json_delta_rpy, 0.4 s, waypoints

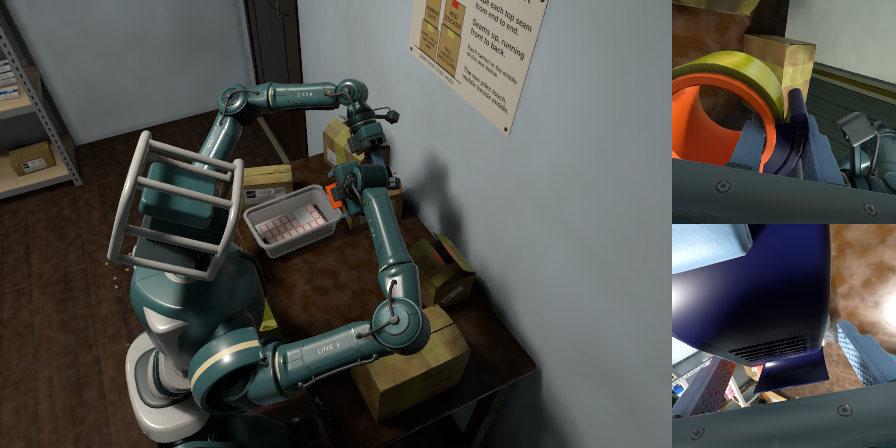R 402 101 1077, -1 66 -75, 0 -75 -66, 91. L 488 60 1125, 0 -74 -67, -9 -67 74, 28. Base. Camera 43 -683 1895, 28 63 -73, 91 -42 -2

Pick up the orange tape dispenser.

{"right": {"position": {"x": 0.0, "y": 3.4, "z": -4.2}, "rotation": {"roll": 0.0, "pitch": -0.1, "yaw": 0.0}, "grip": 0.47}, "left": {"position": {"x": -0.2, "y": 0.2, "z": 0.4}, "rotation": {"roll": 0.0, "pitch": 0.1, "yaw": 0.0}, "grip": 0.01}, "base": {"forward": -0.2, "left": 0.1, "turn_left": 0.0}}
